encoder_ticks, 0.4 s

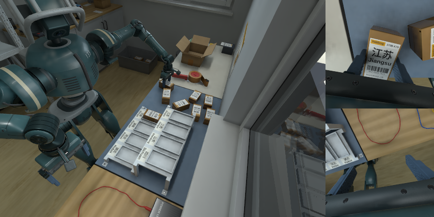R joints -24 126 27 119 -62 73 -139, 376 -298 1070, 0 0 -100, 0 -100 0, 110. L joints 80 99 -112 99 -94 59 -6, 274 557 822, -1 1 -100, -11 -99 -1, 55. Torso joints 414. Base. Camera 737 -373 1617, -32 62 -72, 86 50 5
1771,3484,2356,3399,1347,2882,462,110,2962,3171,776,3169,978,2725,1985,55,414,0,0,2048

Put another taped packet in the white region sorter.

1772,3483,2356,3399,1348,2883,461,110,3022,3216,823,3217,971,2834,1985,52,413,0,0,2048
